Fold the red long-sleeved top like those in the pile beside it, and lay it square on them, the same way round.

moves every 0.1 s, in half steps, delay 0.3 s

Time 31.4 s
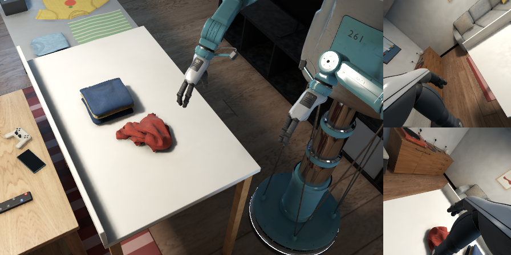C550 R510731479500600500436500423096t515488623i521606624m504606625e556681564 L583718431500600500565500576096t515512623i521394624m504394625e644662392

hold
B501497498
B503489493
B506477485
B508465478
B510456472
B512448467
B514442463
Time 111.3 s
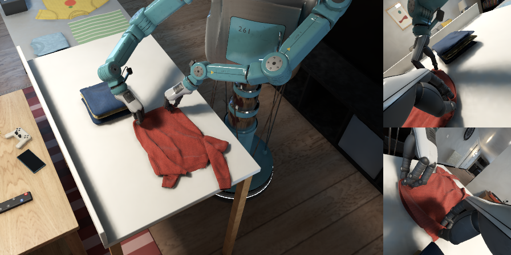C550 R455788500507600500569495428007t515535625i521558625m505558626e458730580 L489788519494599513591500541006t515464625i522443625m504443625e580718499

Rt500498500i500503500m500503500 Lt500502500i500497500m500497500
Ri500503500
Rt500498500
hold
Rt500497500i500502500m500503500 Lt500503500i499497500m500497500
Rt500496500i500503500m500503500 Lm500497500
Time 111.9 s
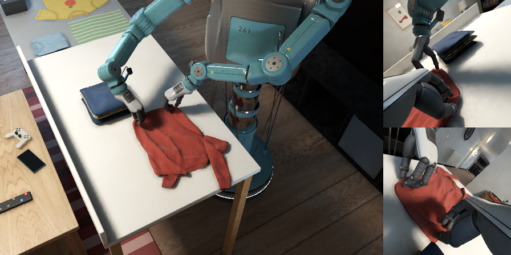C550 R455788500507600500569495428017t515531625i521563626m504563626e458730580 L489788519494599513591500541016t515468625i522438625m504438625e580718499

Rt500497500 Li500498500
hold
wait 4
R500496500 L500498500e503506503
R500488500 L500488500e506506502
R500480500 L500478500e507504498
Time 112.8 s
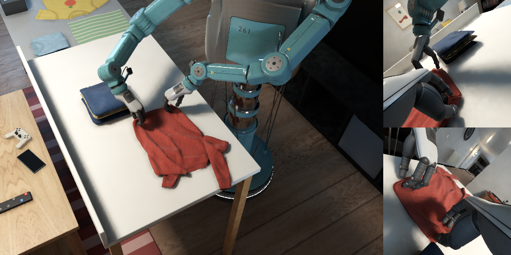C550 R455788500507600500569495428024t515527625i521566626m504566626e458730580 L489788519494599513591500541021t515471625i521435625m504435625e580718499

R500472500 L500472500e507506498
R501468498 L500470500e508510500
R501466498 L499466502e508512500
R501466498498502499500t500499500i500501500m500502500 L500464500t500502500i500498500m500498500e508512502
R502466499498504499500 L501464498e508512502
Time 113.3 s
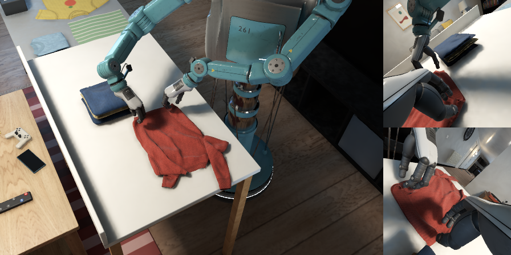C550 R455783500507600500569495428024t515527625i521566626m504566626e457729580 L489783519494599513591500541021t515471625i521435625m504435625e582719499

R503464495498504501500t500497500i500503500m500503500 L503466497t500503500i500497500m500497500e510512503
R506464491498508501500 L508466494t500503500m500497500e512514501
R509466488496510501500t500497500i500503500 L513466489t500503500i500497500m500497500e516512496
R512470485496512501500t500497500i500503500m500503500 L519470484t500504500i500497500m500497500e518506488
R513472481496512501500 L521472483i500497500
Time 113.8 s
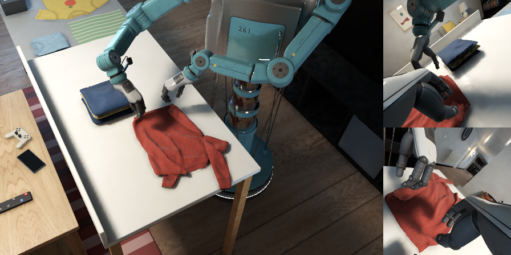C550 R456774499507600499567495426028t515526625i521568626m504569626e455726582 L490774519494599513591500541026t515474625i521433625m504432625e585722499

R513474481496510501500t501497500i500503500m500503500 L524476482t500504500i500497500m500497500
R513478481496508501500 L523480483i500497500m500497500
R513480481496508501500t500497500i500502500m500502500 L521484485t500503500i500497500m500497500
R512484485t500498500 L516486486
R506492491498504499500 L508492492
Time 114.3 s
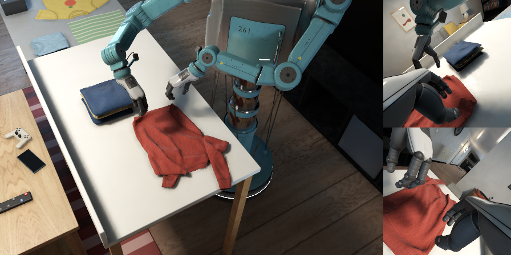C550 R459766494505600494559492420036t515522624i521572626m504572626e454725584 L495766515494599513591500541035t515478624i521428625m504428625e590724496

hold
hold
hold
R506502491500502500500 L509498488498502499500
R512502480500504500500 L519496474
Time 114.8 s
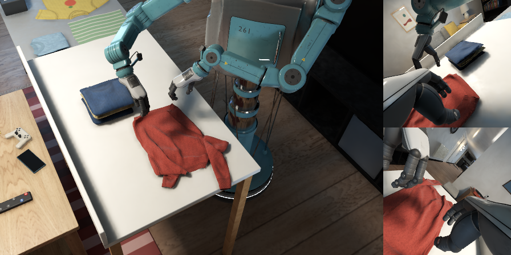C550 R461764491505600492556491417039t515520624i521574626m504574626e454726583 L498764512494599513591500541040t515480624i522426625m504426625e593723493

R514504473502506501500 L524494465498502499500
R512504470502508501500 L527492462498502499500
R515504469500510500500 L530490458498504499500e530478465
R518504465500510500500 L533490455499504498500e533472461
R519504462500512500500 L536492452497504497500
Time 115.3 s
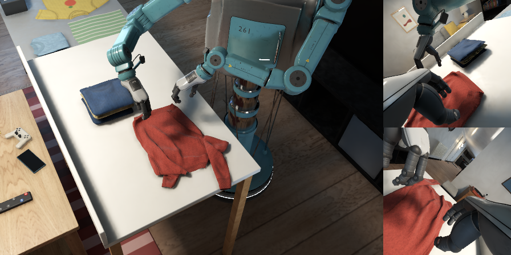C550 R463764488505600493553491416039t515520624i521574626m504574626e455727580 L501763508495599512591500540040t515481624i522426625m504426625e596723490

R519504460500512500500 L536492450496504499500
R519504460499512502500 L537490446498504499500
R520506458499512502500 L540488443498504499500
R523506454502512501500 L542488443496504499500
R523506454502514501500 L543490441497504497500
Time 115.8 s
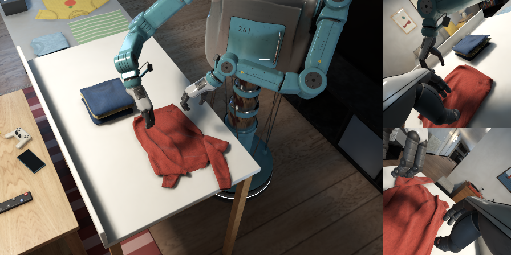C550 R468765478504600493544492411039t515520624i521574626m504574626e458730572 L511760494496600509593500537040t515481624i522426625m504426625e606718482

R523506454500514500500 L543490441497504497500
R523506454500514500500 L543488441496504499500
R523506454500512500500 L543488441496504499500e544474481
R523504454500512500500 L543488439496504499500
R521504454500514500500 L541490441499506498500
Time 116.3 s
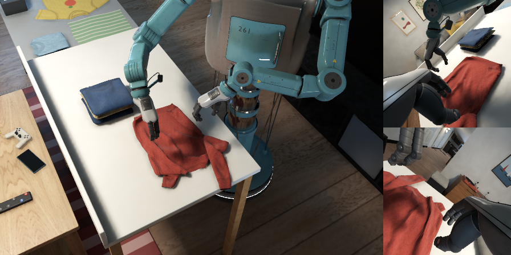C550 R474767466502600494533493406039t515520624i521574626m504574626e463734562 L523757479498600506594500533040t515481624i521426625m504426625e618714476

R520504456499514502500 L540490443498506499500
R520506458499512502500 L539490446496504499500
R521506460502510501500 L539490448496502499500
R519504462500510500500 L536490452497502497500
R518504463500510500500 L533492453499504498500
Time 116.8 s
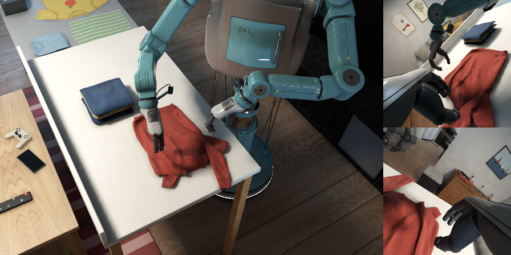C550 R479769453501600494521494402039t515520624i521574626m504574626e469736550 L534755463499600504596500529040t515481624i521426625m504426625e630708472

R515504467500510500500 L530492456498504499500
R514504471500510500500 L527492460
R513504475500508500500 L524494465498502499500
R510502478499506502500 L522494471498502499500
R506502485 L513496483498502499500
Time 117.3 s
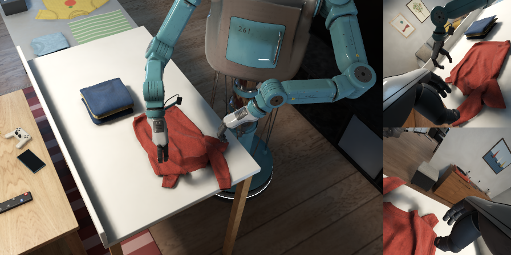C550 R484770444501600495512495401039t515520624i521574626m504574626e476736541 L543752450500600501597500526040t515481624i521426625m504426625e637704471

R503500495500502500500
hold
hold
R501502496500506500500
R505502491502512501500t500501500
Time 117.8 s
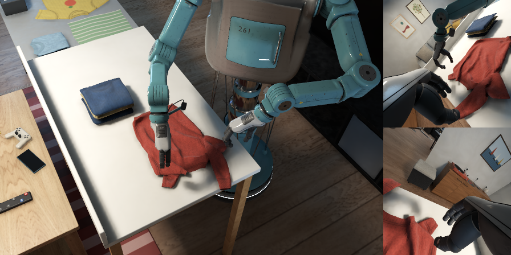C550 R486770440500600495508495400039t515520624i521574626m504574626e479736537 L547751445500600500597500525040t515481624i521426625m504426625e639703471

R505502489502518501500
R505502489502520501500t500502500i500498500m500498500
R507506488502522501500t500501500i500499500
R508508486502524499500i500499500
R508510486501526498500t500501500i500499500
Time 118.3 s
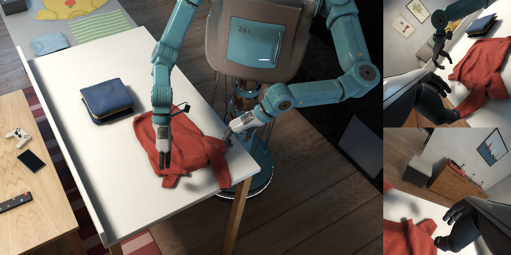C550 R487770438500600496500496400039t515520624i521574626m504574626e481736535 L547751445500600500597500525040t515481624i521426625m504426625e639703471

R506512487500526500500m500499500e521498485
R507516488502528501500t500502500i500498500e510494484
R507518488502528501500t500502500i500498500m500498500e507490481
R507522488502528501500t500504499i500496499m500498499e507490481
R505522489502528499500t500502500i500498500e510488480
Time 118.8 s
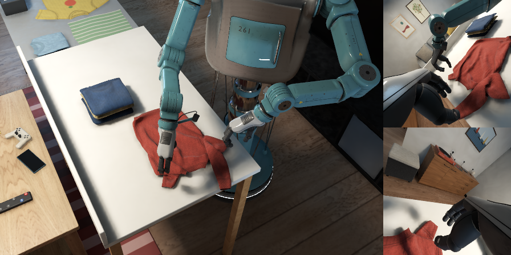C550 R489773435500600497475497403035t515522624i521572626m504572626e488736532 L547751445500600500597500525040t515481624i521426625m504426625e639703471

R505526491502526499500e515492481
R505524491502524501500m500499500
R504528493502518501500
R504532493500514500500
R503540495
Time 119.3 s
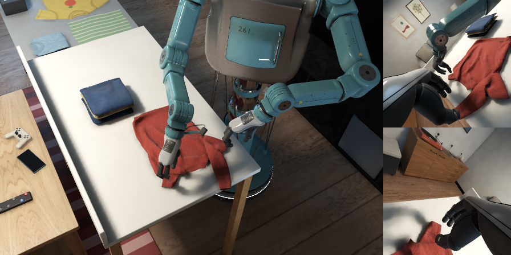C550 R490779432500600500452500413030t515525624i521569626m504569625e490734526 L547751445500600500597500525040t515481624i521426625m504426625e639703471

R503544497
R500530500
hold
hold
R500500500
